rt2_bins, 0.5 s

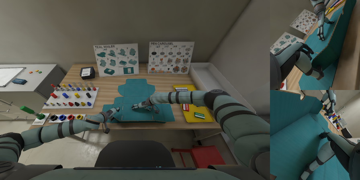R 412 -49 -3, 1 2 -100, 9 100 2, 81, tips 13 -32 89, 17 110 90, 4 111 90. L 351 138 43, 18 -11 -98, -82 54 -21, 31, tips 13 -9 91, 13 -69 91, 5 -37 62. Base. Head 0 49. Camera 86 1 665, 62 0 -78, 0 -100 0

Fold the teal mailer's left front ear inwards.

0 128 128 128 128 128 128 0 127 129 128 128 128 128 127 127 128 145 94 129 129 129 56 158 128 128 128 128 128 128 128 128 128 128 128 128 128 128
